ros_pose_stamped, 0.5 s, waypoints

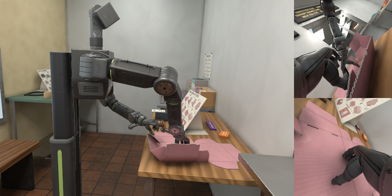R 512 -22 14, 1 1 -100, 64 77 2, 71, tips 12 -3 105, 17 81 105, 3 81 105, -11 81 102, -23 81 90. L 385 48 85, 61 -43 -67, -31 65 -70, 28, tips 13 -12 90, 13 -68 91, 5 -37 62, -8 -34 56, -18 -33 50. Base. Camera 234 -1055 503, 8 98 -19, 100 -7 4
right_pose: {position: {x: 0.5123, y: -0.0218, z: 0.0141}, orientation: {x: 0.339, y: 0.941, z: 0.007, w: 0.004}}
right_gripper: {position: 0.0711}
right_thumb: {thumb_x: 0.0125, thumb_y: -0.0026, thumb_z: 0.1045}
right_index: {index_x: 0.0174, index_y: 0.0807, index_z: 0.1052}
right_middle: {middle_x: 0.0032, middle_y: 0.0814, middle_z: 0.1050}
right_ring: {ring_x: -0.0105, ring_y: 0.0813, ring_z: 0.1023}
right_little: {little_x: -0.0228, little_y: 0.0806, little_z: 0.0895}
left_pose: {position: {x: 0.3853, y: 0.0483, z: 0.0846}, orientation: {x: -0.270, y: 0.873, z: -0.322, w: 0.249}}
left_gripper: {position: 0.0279}
left_thumb: {thumb_x: 0.0127, thumb_y: -0.0118, thumb_z: 0.0902}
left_index: {index_x: 0.0132, index_y: -0.0679, index_z: 0.0913}
left_middle: {middle_x: 0.0051, middle_y: -0.0366, middle_z: 0.0621}
left_ring: {ring_x: -0.0083, ring_y: -0.0336, ring_z: 0.0556}
left_little: {little_x: -0.0179, little_y: -0.0328, little_z: 0.0500}
base: {forward: 0.0000, left: 0.0000, turn_left: 0.000}

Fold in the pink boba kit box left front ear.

right_pose: {position: {x: 0.5117, y: -0.0226, z: 0.0038}, orientation: {x: 0.339, y: 0.941, z: 0.013, w: 0.005}}
right_gripper: {position: 0.0563}
right_thumb: {thumb_x: 0.0115, thumb_y: 0.0043, thumb_z: 0.1045}
right_index: {index_x: 0.0174, index_y: 0.0808, index_z: 0.1052}
right_middle: {middle_x: 0.0026, middle_y: 0.0811, middle_z: 0.1059}
right_ring: {ring_x: -0.0106, ring_y: 0.0811, ring_z: 0.1024}
right_little: {little_x: -0.0231, little_y: 0.0817, little_z: 0.0888}
left_pose: {position: {x: 0.4333, y: 0.1182, z: 0.0988}, orientation: {x: -0.303, y: 0.898, z: -0.282, w: 0.148}}
left_gripper: {position: 0.0282}
left_thumb: {thumb_x: 0.0137, thumb_y: -0.0108, thumb_z: 0.0902}
left_middle: {middle_x: 0.0051, middle_y: -0.0366, middle_z: 0.0622}
left_ring: {ring_x: -0.0083, ring_y: -0.0337, ring_z: 0.0557}
left_little: {little_x: -0.0177, little_y: -0.0328, little_z: 0.0501}
base: {forward: -0.0001, left: 0.0001, turn_left: 0.000}
